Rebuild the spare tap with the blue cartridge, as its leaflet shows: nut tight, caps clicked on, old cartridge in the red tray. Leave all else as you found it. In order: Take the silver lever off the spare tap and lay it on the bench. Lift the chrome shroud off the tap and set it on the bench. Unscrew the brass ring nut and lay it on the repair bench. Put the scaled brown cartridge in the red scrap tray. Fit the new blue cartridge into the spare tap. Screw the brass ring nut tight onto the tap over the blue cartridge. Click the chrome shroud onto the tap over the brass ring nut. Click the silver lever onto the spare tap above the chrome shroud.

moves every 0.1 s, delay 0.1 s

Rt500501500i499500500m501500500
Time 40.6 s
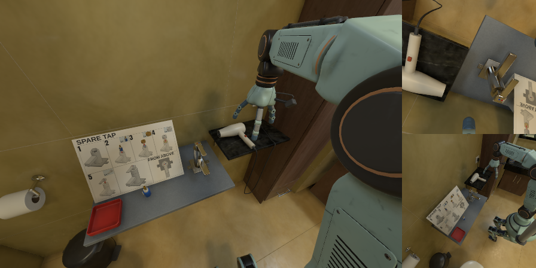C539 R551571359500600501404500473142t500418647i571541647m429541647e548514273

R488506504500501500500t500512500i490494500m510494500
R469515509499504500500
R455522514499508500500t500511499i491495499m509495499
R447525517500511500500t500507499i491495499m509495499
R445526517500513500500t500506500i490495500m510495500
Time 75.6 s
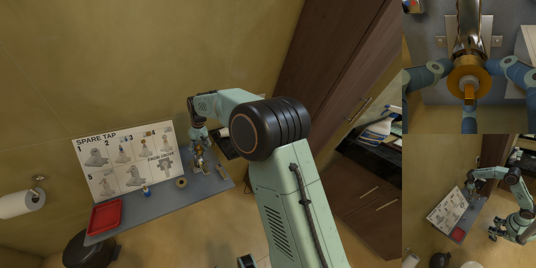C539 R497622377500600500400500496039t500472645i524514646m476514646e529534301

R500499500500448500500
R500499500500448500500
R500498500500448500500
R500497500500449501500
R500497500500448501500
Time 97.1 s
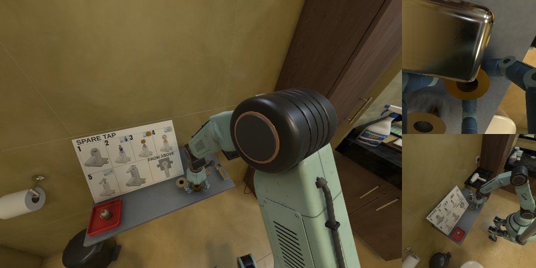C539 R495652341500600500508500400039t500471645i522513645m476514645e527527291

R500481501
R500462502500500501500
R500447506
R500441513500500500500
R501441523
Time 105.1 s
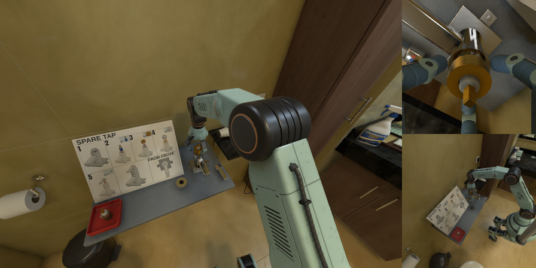C539 R497622377500600500432500573053t500465646i530518647m470517646e529534301

R500500500500441500500
R500500500500442500500
R500500500500443500500
R500500500500442500500
R500500500500441500500
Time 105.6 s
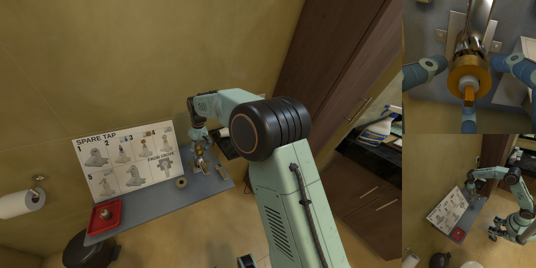C539 R497622377500600500404500473054t500465646i531517647m470517646e529534301

R500500500500442500500
R500500500500442500500
R500499500500441500500
R500499500500442500500
R500500500500447500500t500504500i495498500m504498500
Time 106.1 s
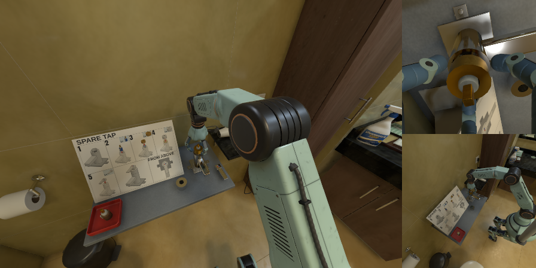C539 R497622377500600500480500402054t500465646i531517647m470517646e529534301

R500500500500466500500
R500500500500488500500i496498500m504498500
R500500500500498500500t500504500i496497500m504498500
Rt500504501m504498500
Rt500499501i499499500m501499500
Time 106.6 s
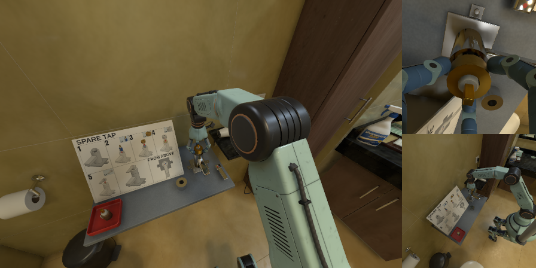C539 R497622377500600500511500401044t500470647i526515647m474515647e529534301

Rt500513495i482490492m518490492
Rt500526487i467481480m532481480
R500500500500504500500t500530484i463479475m537479475
R500500500500525500500t500527486i466480477m534480478
R500499500500547500500
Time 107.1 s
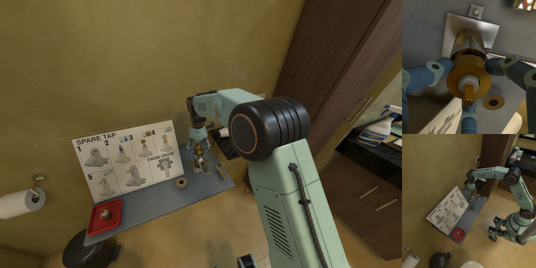C539 R497622377500600500495500400040t500472646i524515646m476514646e529534301

R500499500500556500500t500526487
R500499500500557500500
R500499500500559500500
R500499500500559500500
R500499500500559499500
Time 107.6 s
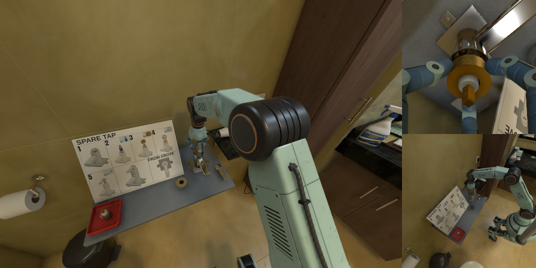C539 R497622377500600500410500456040t500472646i524514646m476514646e529534301

R500499500500559499500
R500499500500558500500
R500499500500558500500
R500499500500559499500
R500499500500558499500
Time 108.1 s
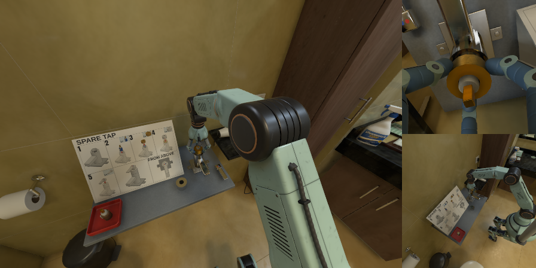C539 R497622377500600500421500561040t500472646i524514646m476514646e529534301

R500499500500558500500
R500499500500558500500
R500499500500559499500
R500499500500558499500
R500499500500558500500
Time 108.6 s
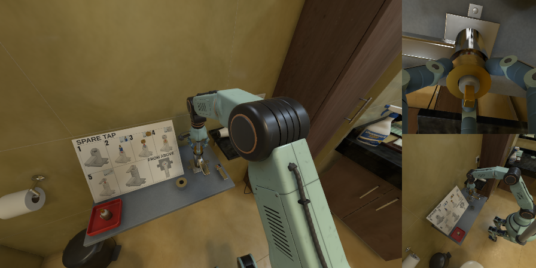C539 R497622377500600500518500598040t500472646i524514646m476514646e529534301

R500499500500558500500
R500499500500557500500
R500499500500558499500t500527486i466479477
R500499500500559499500
R500499500500558500500
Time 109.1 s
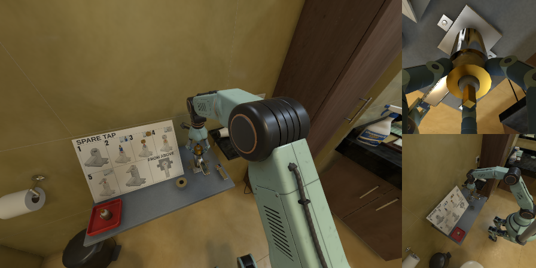C539 R497623377500600500596500529040t500472646i524514646m476514646e529534301

R500499500500559500500
R500499500500558500500
R500499500500558500500
R500499500500555500500
R500499500500534500500t500528485i465479476m534480477
